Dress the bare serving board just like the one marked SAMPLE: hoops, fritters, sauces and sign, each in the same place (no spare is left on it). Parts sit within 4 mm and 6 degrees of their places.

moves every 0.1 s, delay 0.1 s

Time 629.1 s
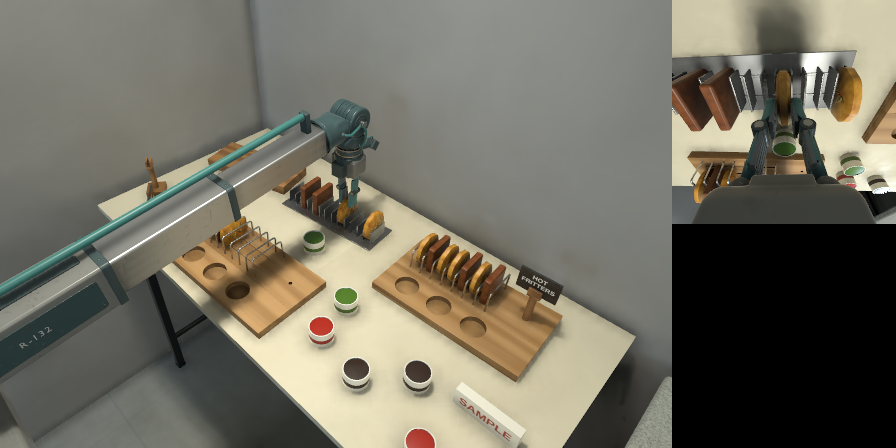C540 R511689501500600500577500437017e493635483

R492456496
R477465490500501501500
R460476482500502501500
R446486476501502501500
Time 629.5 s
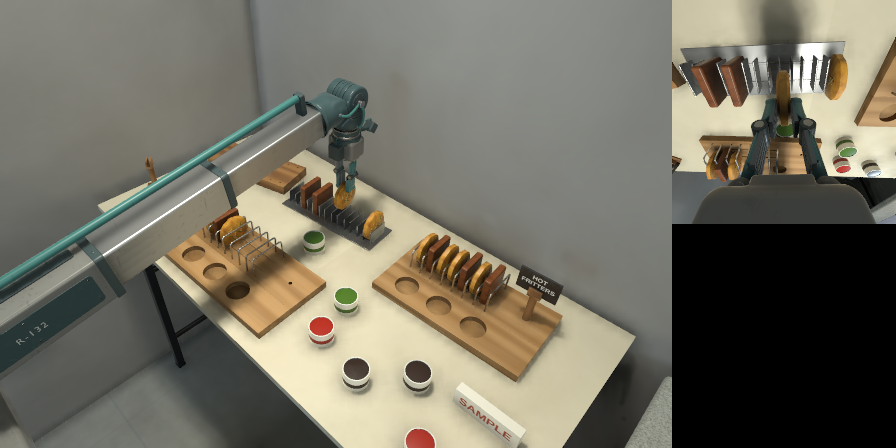C540 R507677500500600500577500436017e492624483

R439490472501502501500
R435493470501502502500
R434494470501502502500
R434495470501503502500
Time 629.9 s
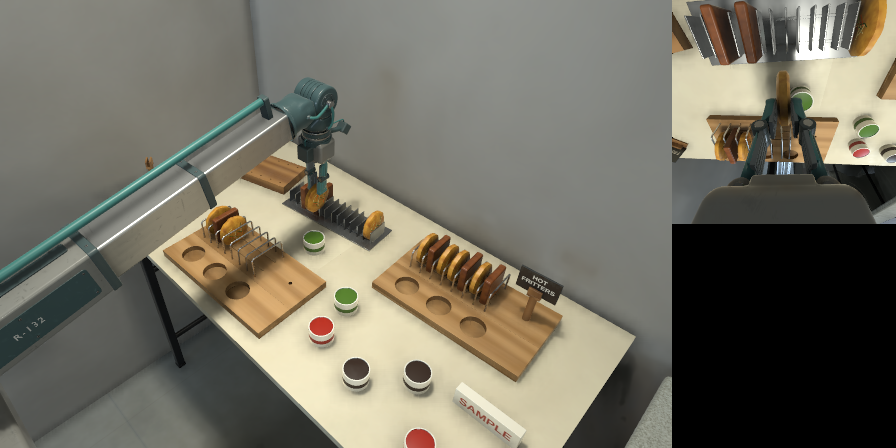C540 R489674492499600501576502435017e476621474

R433495470
R433495470501502502500
R433496469501502502500
R433497470502502502500
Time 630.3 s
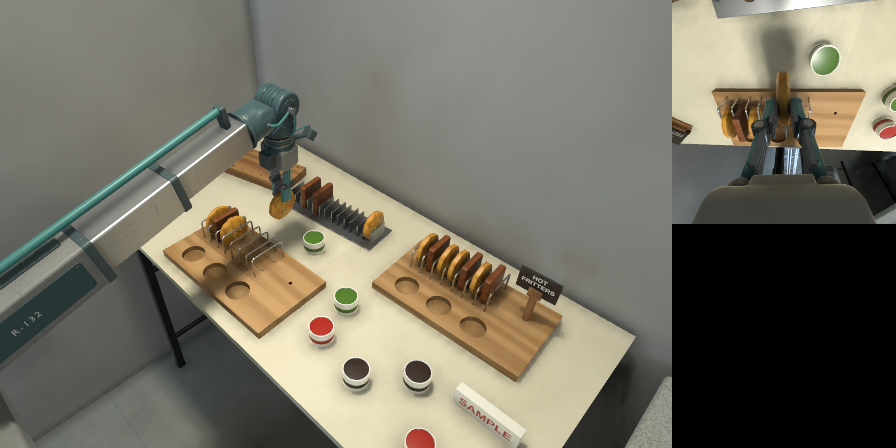C540 R469672483497600503574504433017e457620464

R439499472
R450501477501502501500
R464503484
R480503491
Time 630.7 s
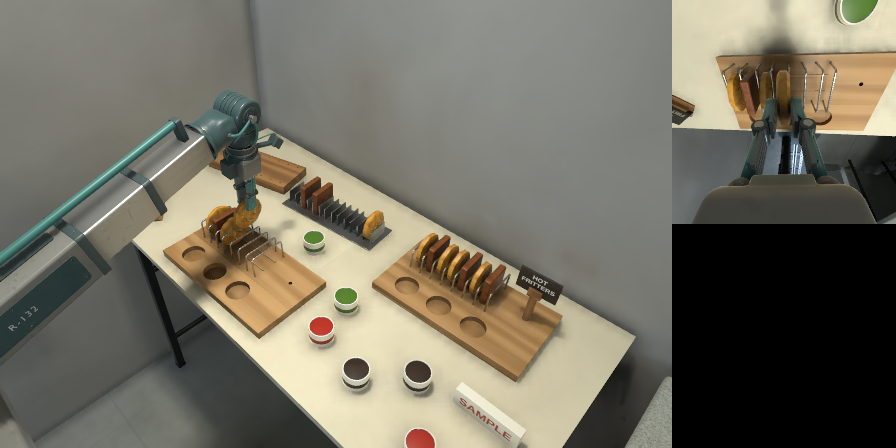C540 R451672475496600504573506431017e440620454

hold
hold
R499500499
hold
hold
